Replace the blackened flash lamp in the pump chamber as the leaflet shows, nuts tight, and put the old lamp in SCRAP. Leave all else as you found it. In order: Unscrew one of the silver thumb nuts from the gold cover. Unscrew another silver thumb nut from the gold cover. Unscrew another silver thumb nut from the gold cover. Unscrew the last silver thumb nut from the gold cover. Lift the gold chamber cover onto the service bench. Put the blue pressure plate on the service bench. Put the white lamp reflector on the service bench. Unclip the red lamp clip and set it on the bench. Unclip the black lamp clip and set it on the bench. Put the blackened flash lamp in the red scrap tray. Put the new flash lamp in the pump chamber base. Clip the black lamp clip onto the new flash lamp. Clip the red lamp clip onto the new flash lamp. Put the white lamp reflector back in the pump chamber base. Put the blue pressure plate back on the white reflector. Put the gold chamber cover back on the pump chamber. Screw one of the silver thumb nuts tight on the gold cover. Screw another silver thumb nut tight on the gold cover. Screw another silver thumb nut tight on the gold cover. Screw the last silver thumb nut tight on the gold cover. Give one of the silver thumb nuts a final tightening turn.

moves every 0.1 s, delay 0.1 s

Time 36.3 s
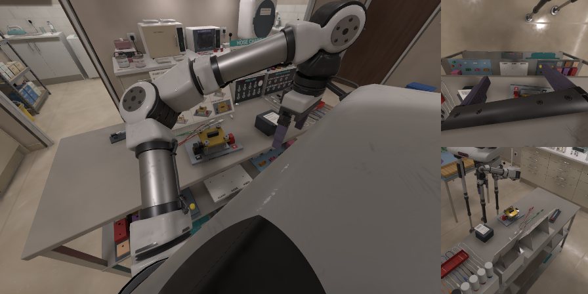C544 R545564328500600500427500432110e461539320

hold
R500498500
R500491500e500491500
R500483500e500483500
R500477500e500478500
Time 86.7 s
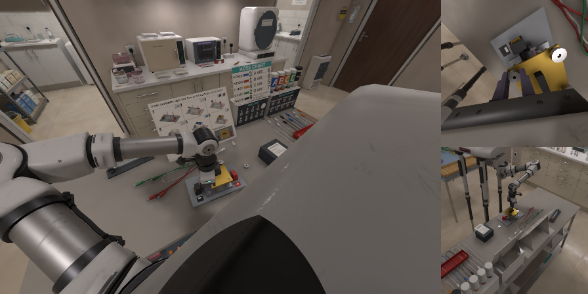C544 R487627328499600499481500598022e412547283

hold
R501500499500501500510
R501500499500504500508e498504500
R501500499500517500500e496509500
R500500500500533500500
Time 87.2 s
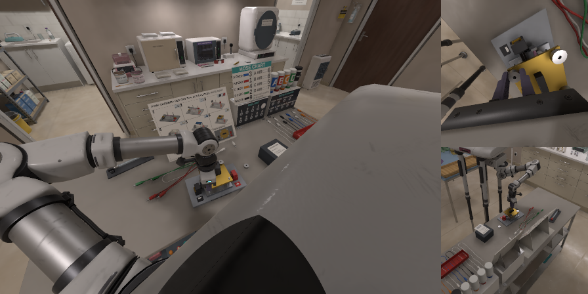C544 R487627327499600499486501599032e411548283

R500500501500547500500
R500500501500555500500
R500500500500559500500
R500500500500560500500e495517501
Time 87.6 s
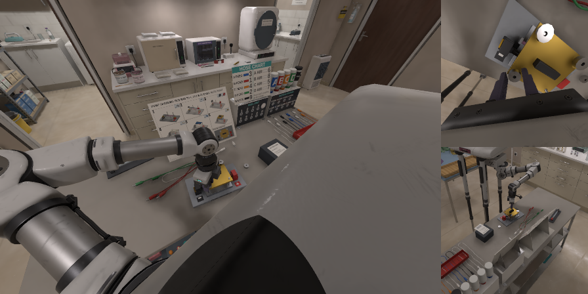C544 R487627328499600499555501583030e409554283

R500500500500560500500
R500500500500559500500
R500500500500559500500
R500500500500560500500
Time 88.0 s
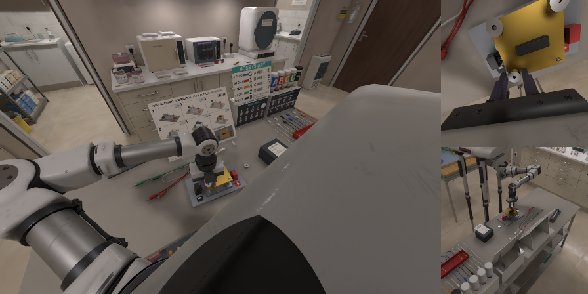C544 R487627328500600499600500498030e408560284

R500500500500560500500e497514501
R500500500500560500500
R500500500500560500500
R500500500500560501500
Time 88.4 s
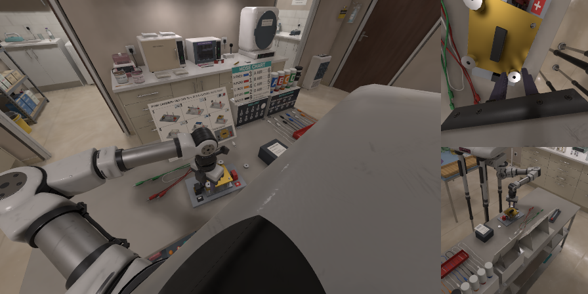C544 R487627328500600500569500427030e407565284

R500500500500559500500e499511501
R500500500500559500500
R500500500500560500500
R500500500500560500500
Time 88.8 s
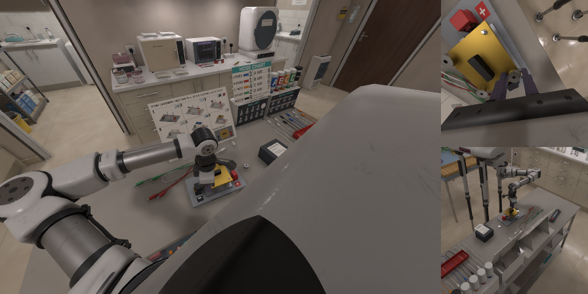C544 R487627328500600500475500403030e407569285

R500500500500560501500e500510502
R500500500500560501500
R501501500500560500500
R500500500500559500500
